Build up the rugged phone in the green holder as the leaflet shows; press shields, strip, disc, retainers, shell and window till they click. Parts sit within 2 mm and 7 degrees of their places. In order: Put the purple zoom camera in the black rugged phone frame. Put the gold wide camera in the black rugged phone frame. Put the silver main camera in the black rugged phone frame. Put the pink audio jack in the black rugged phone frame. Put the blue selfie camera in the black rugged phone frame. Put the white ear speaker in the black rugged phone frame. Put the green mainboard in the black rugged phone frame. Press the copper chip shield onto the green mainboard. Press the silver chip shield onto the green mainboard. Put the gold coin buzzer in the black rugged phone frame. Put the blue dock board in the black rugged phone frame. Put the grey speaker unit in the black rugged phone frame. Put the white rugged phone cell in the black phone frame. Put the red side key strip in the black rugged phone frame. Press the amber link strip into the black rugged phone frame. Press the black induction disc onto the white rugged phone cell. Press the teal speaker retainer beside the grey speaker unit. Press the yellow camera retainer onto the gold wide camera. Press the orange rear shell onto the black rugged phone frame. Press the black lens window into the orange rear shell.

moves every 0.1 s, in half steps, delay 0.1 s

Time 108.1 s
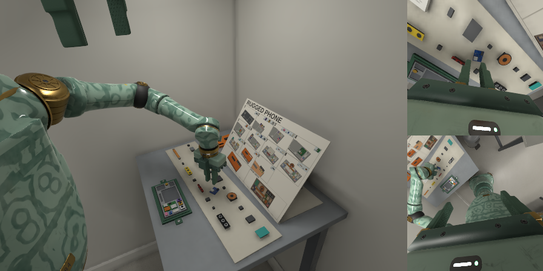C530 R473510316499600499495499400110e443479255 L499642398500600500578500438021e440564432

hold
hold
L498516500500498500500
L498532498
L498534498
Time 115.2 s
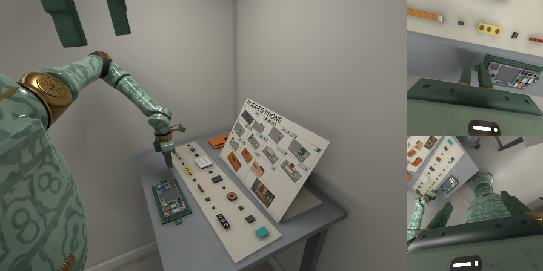C530 R473509316499600500495499400110e443479255 L458640431500600499542499409016e406538445

L538502585502496500500
L538498587
L538496585500498500500
L538494585
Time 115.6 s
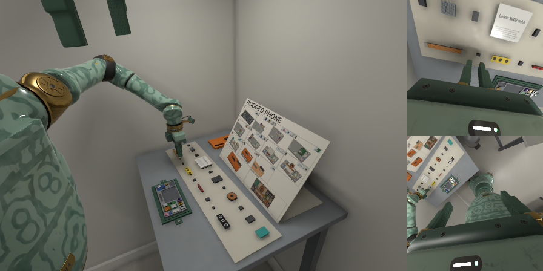C530 R473509316499600500495500400110e443479255 L467640450500600500543500410016e410542445

L535496580502498500500
L529496566
L523498553
L516502538
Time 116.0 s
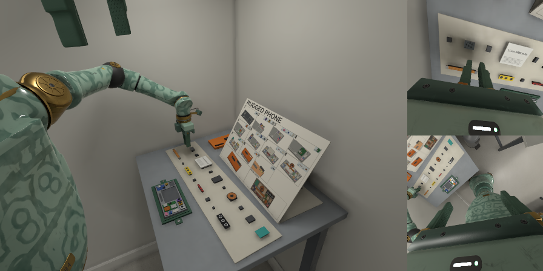C530 R473509316499600500495499400110e443479255 L474639466500600499545499411016e416549444

L510504523
hold
hold
hold
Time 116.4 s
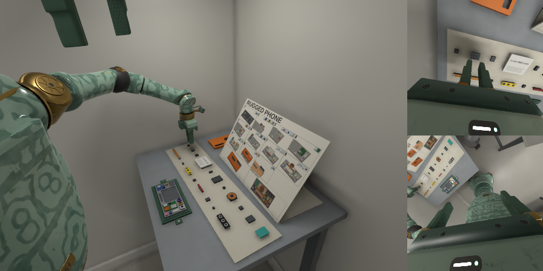C530 R473510316499600499495499400110e443479255 L476640470500600500545500410016e418551443

hold
L501516504500498500519
L503532506
L503534504
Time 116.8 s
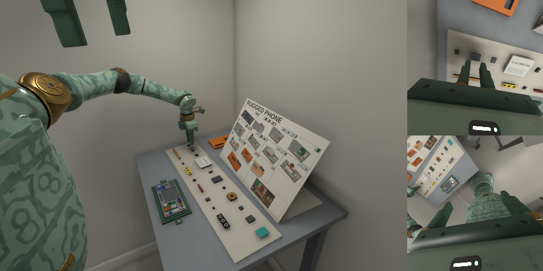C530 R473509316499600499495499400110e443479255 L476644471500600500545500411035e420554442

L500530502
L500524500
L500518498
L500512498
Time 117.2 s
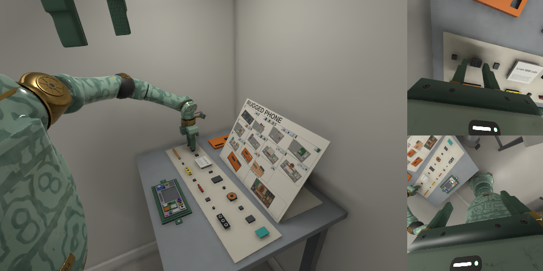C530 R473509316499600499495499400110e443479255 L476649471500600500545500411035e422557441

L500508500
hold
hold
hold
L498500500500500500493
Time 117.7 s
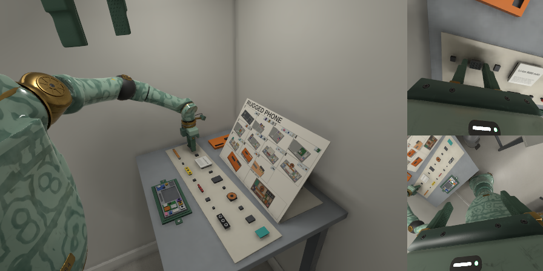C530 R473509316499600499495499400110e443479255 L476650471500600500545500411035e422558441

hold
L500500498500500500493
hold
L500498500
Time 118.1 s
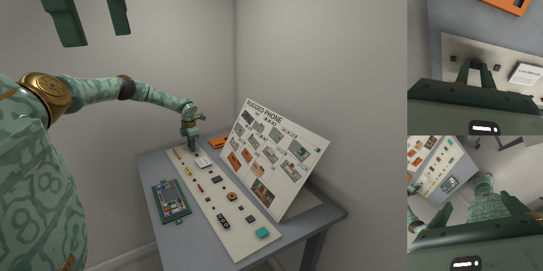C530 R473510316499600499495499400110e443479255 L476651471500600500545500411025e422558441

hold
L500494500500500500493
L500488498500500500504
L497478492
L491470481
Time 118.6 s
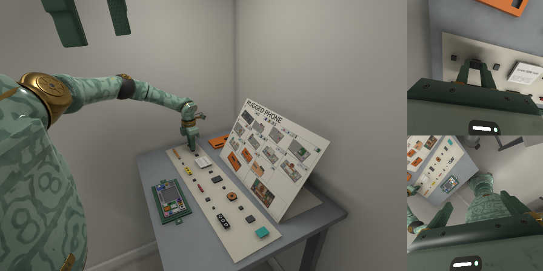C530 R473510316499600499495499400110e443479255 L476648471500600500545500411025e421556442

L484468466
L477470445500502500500
L472474425
L470478414498502500500
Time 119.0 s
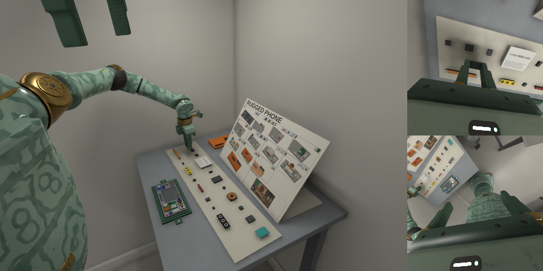C530 R473510316499600499495499400110e443479255 L472642459500600501544501410025e413547444

L471484405498502500500
L470490401498504500500
L472496401
L474502401500502500500
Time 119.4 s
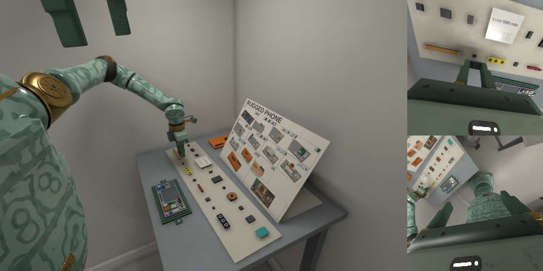C530 R473510316499600499495499400110e443479255 L466640438500600500542500409025e409540445

L474508401500504500500
L475514405
L478518414498502500500
L483522430498502500500
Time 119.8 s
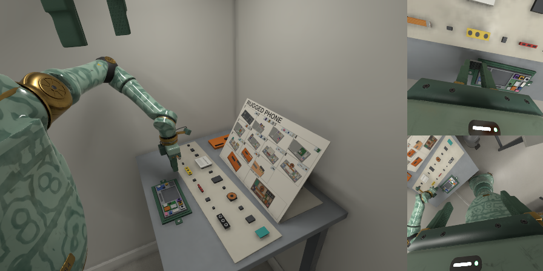C530 R473510316499600499495499400110e443479255 L461643418500600500541500409025e411543445

L486522450
L491522469500502500500
L496516485
L497506494
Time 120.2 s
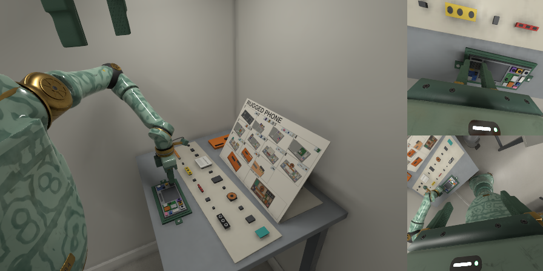C530 R473509316499600499495499400110e443479255 L459648410500600500539500408025e413548444

hold
hold
L500500500
L500504500
L500510498
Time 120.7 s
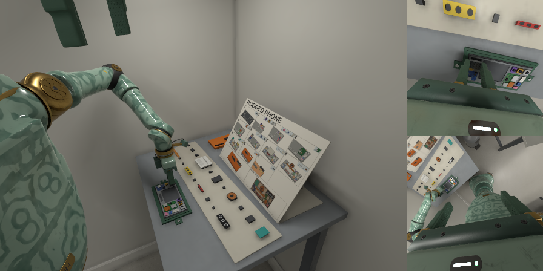C530 R473509316499600499495499400110e443479255 L458648410500600500539500408025e413549444

L500514498500498500500
L500512500
L500510500
L500508500
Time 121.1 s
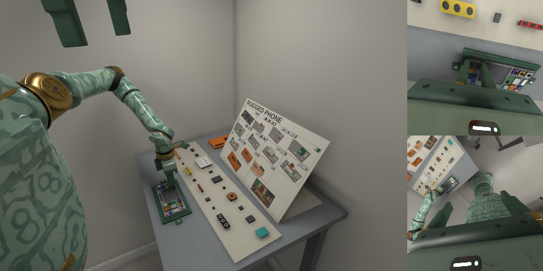C530 R473509316499600499495499400110e443479255 L459651410500600500540500408025e414551444

L500506500
hold
hold
hold
L498500500500500500510
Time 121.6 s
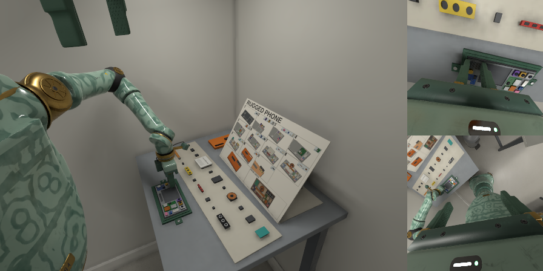C530 R473509316499600500495499400110e443479255 L459651410500600500540500408025e414551444

L498498500500500500505
hold
L500498500
L500492500
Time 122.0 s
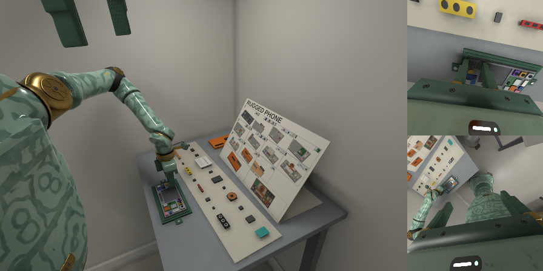C530 R473509316499600499495499400110e443480255 L458651410500600500540500408030e414551444

L500482502
L503474506
L508470511500496500500
L510472513500486500500
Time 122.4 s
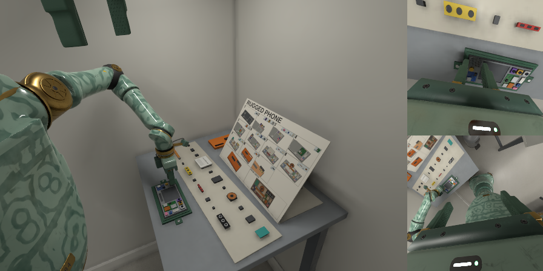C530 R473509316499600499495499400110e443479255 L459646411500600500541500409030e413547444

L510478511500476500500
L510482515500468500500
L513484516500464500500
L515484520500464500500
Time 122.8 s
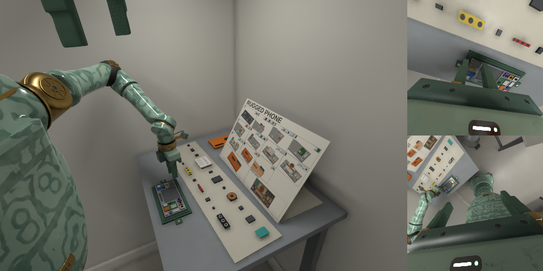C530 R473509316499600499495499400110e443479255 L462642414500600500561500421030e412545445

L518484522500466500500
L520486521500464502500
L522488523502464502500
L524490525502466500500
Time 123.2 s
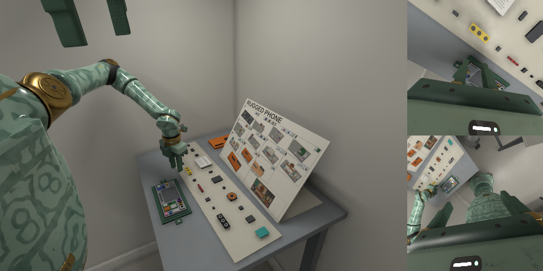C530 R473509316499600499495499400110e443479255 L466639419500600500580500440030e412544445

L524492526500466500500
L526494526500464500500
L528496526500464500500
L529498528502466500500
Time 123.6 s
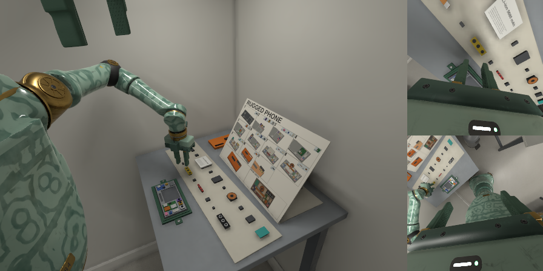C530 R473509316499600499495499400110e443479255 L472637425500600499593500464030e413546444

L529498530502466500500
L529500528500464500500
L531500528500464500500
L531500528502466500500e519512495
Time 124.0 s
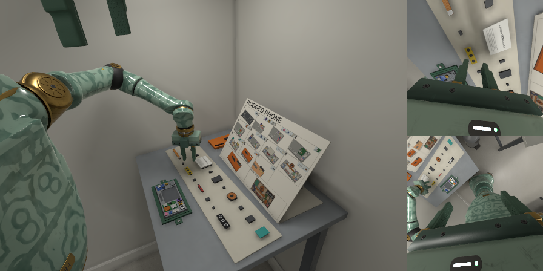C530 R473509316499600500495499400110e443479255 L479637431500600499600500491030e416549444

L531502528502466500500e519510495
L531502528500464500500
L529504528500464500500
L529504528502466500500
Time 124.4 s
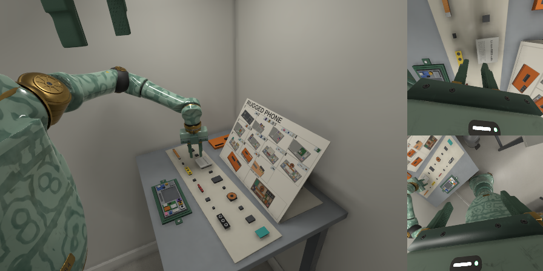C530 R473509316499600500495499400110e443479255 L486638438500600499598500518030e421552442

L524506525502466500500
L519506519502470500500
L514506514502476500500
L509504507500484500500
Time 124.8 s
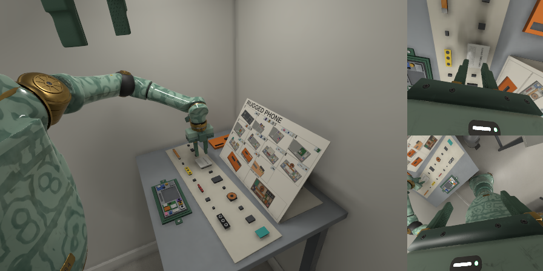C530 R473509316499600499495499400110e443479255 L490640442500600500591500540030e424555441

L505502503500490498500
hold
L498500500500498500500
hold
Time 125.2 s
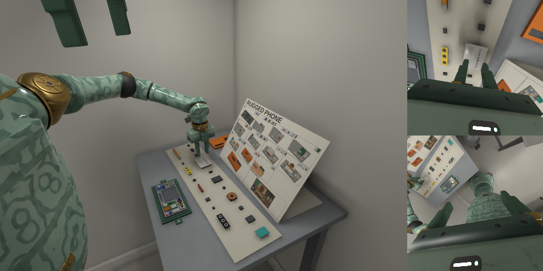C530 R473509316499600499495499400110e443479255 L491640443500600500589500545030e425556441

hold
L498516498500500500537
L497530496
L497534496
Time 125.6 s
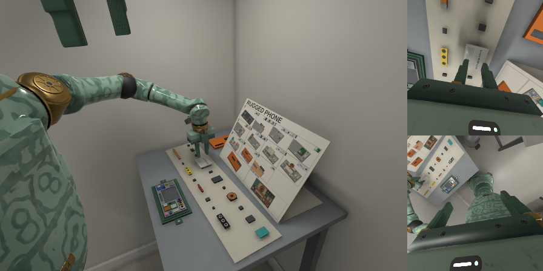C530 R473509316499600499495499400110e443479255 L490644442500600500589500545030e425558440

L500530498
L500524498
L498518500
L500512500
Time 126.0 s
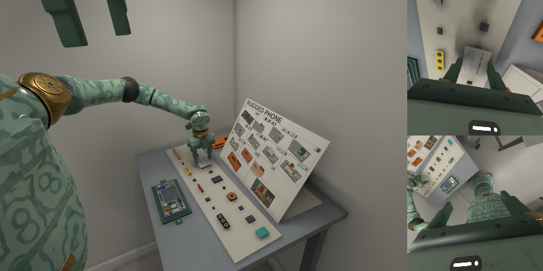C530 R473509316499600499495499400110e443479255 L490650442500600500589500545067e427561439

L500508498
hold
hold
hold
L498500500500500500493
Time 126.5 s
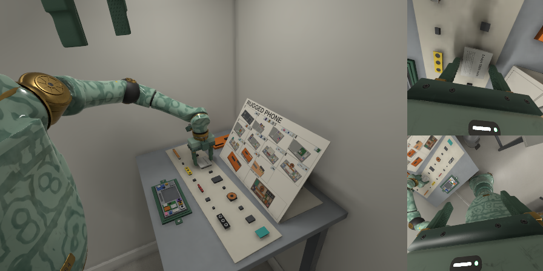C530 R473509316499600499495499400110e443479255 L490651442500600500589500545067e427561438

hold
L500498500500500500493
L500498500
hold
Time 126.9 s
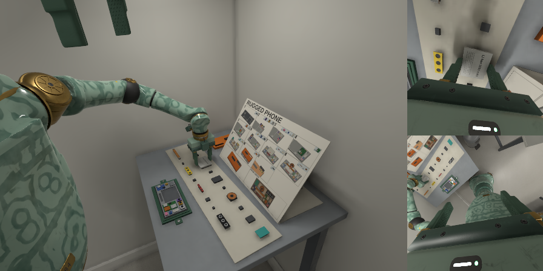C530 R473510316499600499495499400110e443479255 L490651442500600500589500545057e427561438

hold
L500494500500500500493
L500488500500500500504
L495476495
L490466487
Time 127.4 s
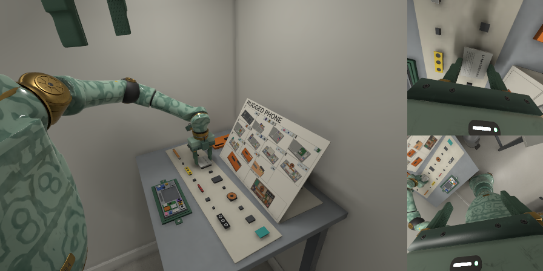C530 R473510316499600499495499400110e443479255 L490649442500600500589500545057e426560439

L477462471
L464468449500502500500
L453476431
L446484417500504500500
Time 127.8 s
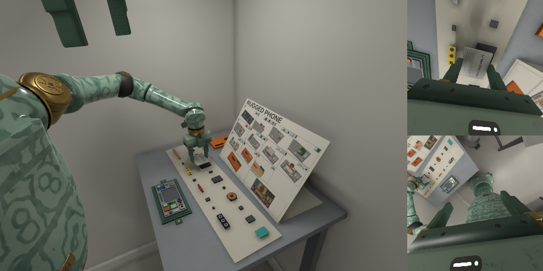C530 R473510316499600499495499400110e443479255 L485642434500600500590500544057e420553442

L445490409
L444496406498502502500
L443504408498502502500
L441510410498504500500
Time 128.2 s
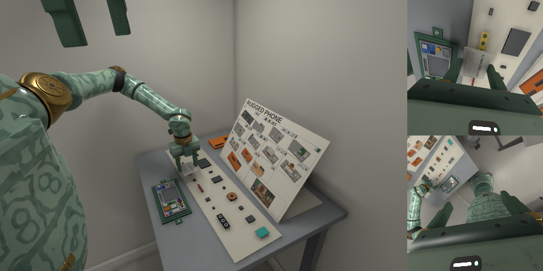C530 R473510316499600499495499400110e443479255 L473641414500600501591500542057e417551443

L444514418
L451520435498502500500
L465522457
L478522473500502500500
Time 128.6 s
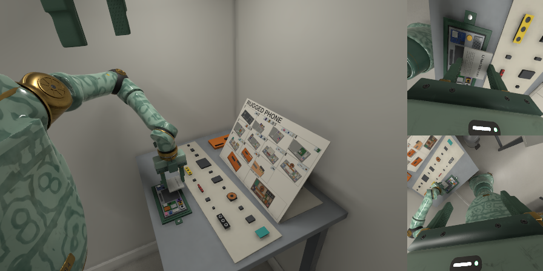C530 R473509316499600499495499400110e443479255 L461645398500600500591500541057e417555443

L488516488
hold
L498500498
hold
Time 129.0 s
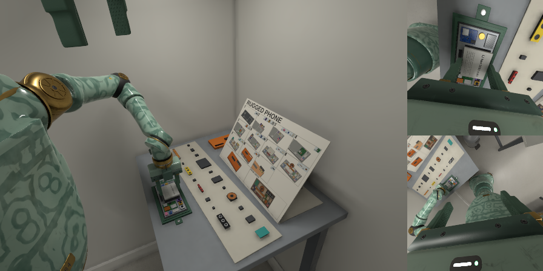C530 R473509316499600499495499400110e443479255 L459648396500600500592500540057e418556442

hold
L498506500
L498514500
L498514500
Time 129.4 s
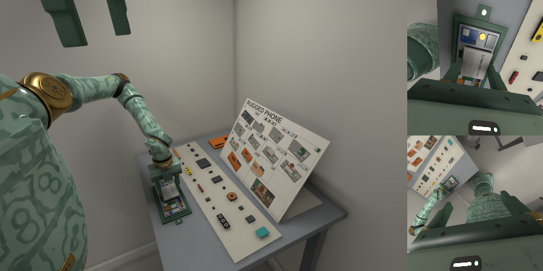C530 R473509316499600499495499400110e443479255 L459649396500600500592500540057e418557442

L500512500
L500510500
L500508500
hold
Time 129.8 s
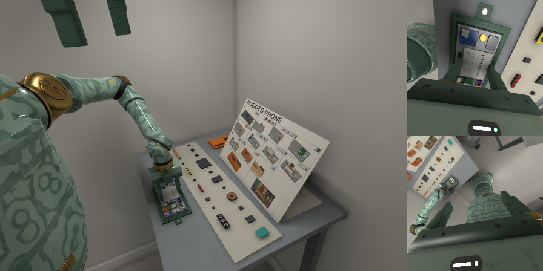C530 R473509316499600500495499400110e443479255 L459651396500600500592500540057e418558442

hold
hold
L500500500
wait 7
L500500500500500500510
L500500500500500500505
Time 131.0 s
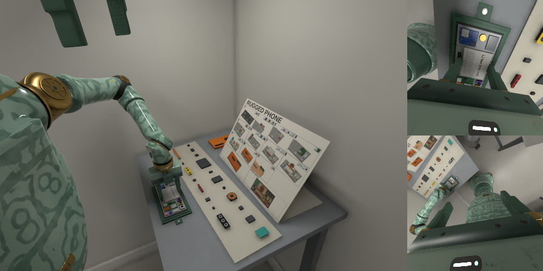C530 R473509316499600499495499400110e443479255 L459651396500600500592500540059e418558442

hold
hold
L498498500
L498490498
L502482500
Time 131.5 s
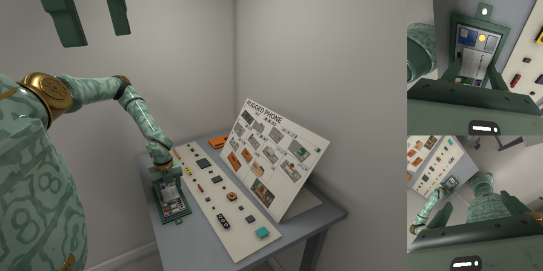C530 R473510316499600499495499400110e443480255 L459651396500600500592500540062e418558442

L512472502
L519468503500504500500
L517474503500514500500
L512484502500526500500
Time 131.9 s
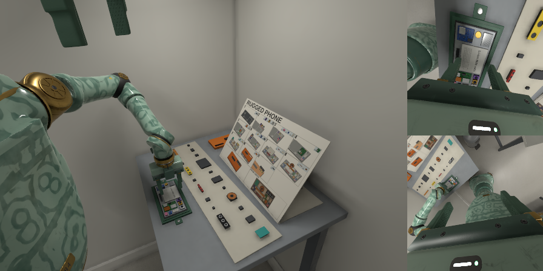C530 R473509316499600499495499400110e443479255 L462645396500600500593500537062e418556442

L510486500500532500500
L511486502500536500500
L512486502500536500500
L514488502500536500500
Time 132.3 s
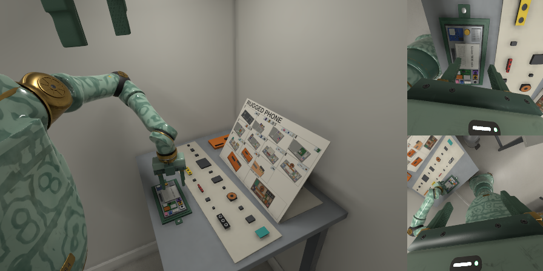C530 R473509316499600499495499400110e443479255 L464642397500600500599500513062e419555442

L516490501500536500500
L519490503500536500500
L521490503500536500500
L521492505500536500500
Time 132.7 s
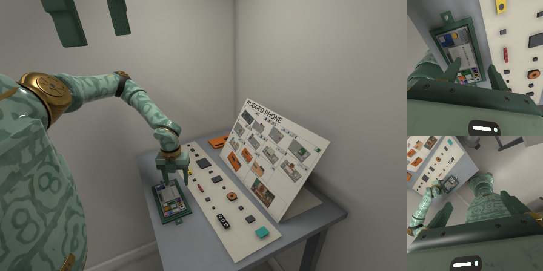C530 R473509316499600499495499400110e443479255 L468640397500600500599500485062e421555442

L523494504500536498500
L525496504500536498500
L527498504500536500500
L527498506500536500500
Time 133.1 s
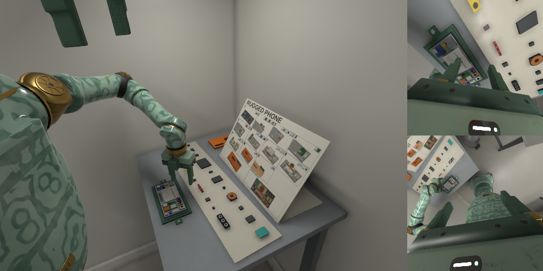C530 R473509316499600499495499400110e443479255 L474639398500600500591500458062e423557441

L527500506500536500500
L529500504500538500500
L527500506500536500500
L527502506500536498500
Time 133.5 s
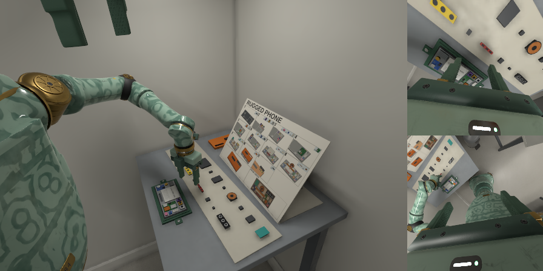C530 R473509316499600499495499400110e443479255 L480639399499600500575500434062e426559439

L525504504500536498500
L523504504500534500500
L519504503500530500500
L514504502500524498500
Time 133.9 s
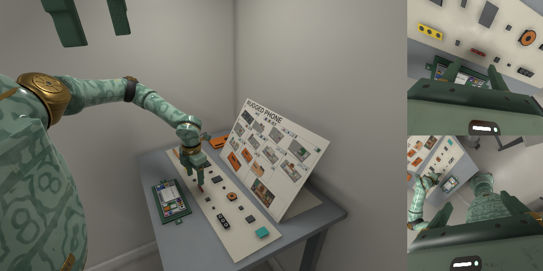C530 R473509316499600499495499400110e443479255 L486640401499600500555500417062e430560438

L508502501500518498500
L502502502502512500500
hold
hold
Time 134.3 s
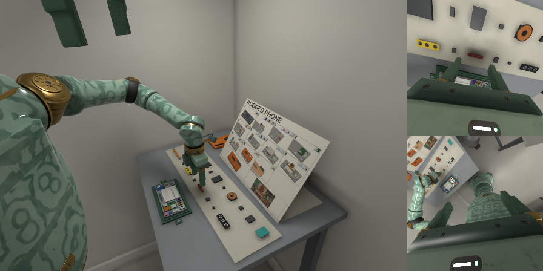C530 R473509316499600499495499400110e443479255 L487641401500600500545500411062e430561437

L500502500500500500493
L498516500
L498530498
L498532498
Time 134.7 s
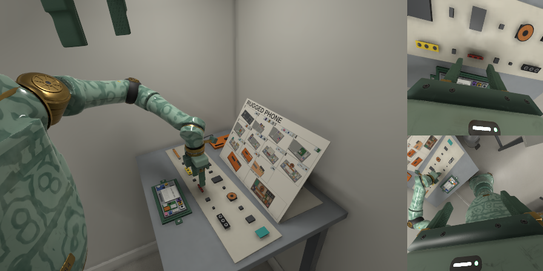C530 R473509316499600499495499400110e443479255 L487643401500600500545500410055e431562437

L498530498
L498524500
L500518500500500498497
L500512498500500500497
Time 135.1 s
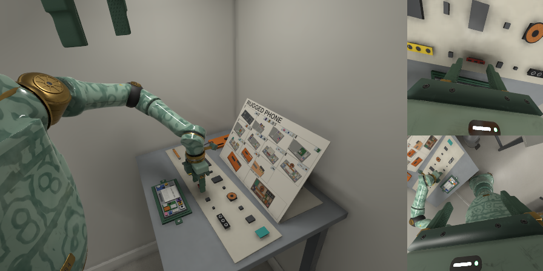C530 R473509316499600499495499400110e443479255 L487649401500600500545500411055e431565436

L500508500500500500500
hold
hold
hold
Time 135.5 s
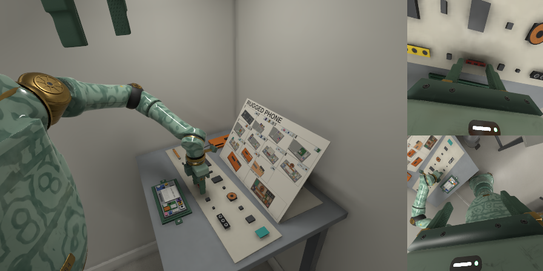C530 R473509316499600499495499400110e443479255 L487651401500600500545500411052e432566435

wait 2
L500498498500500500493
hold
L500500500
L500500500500500500493
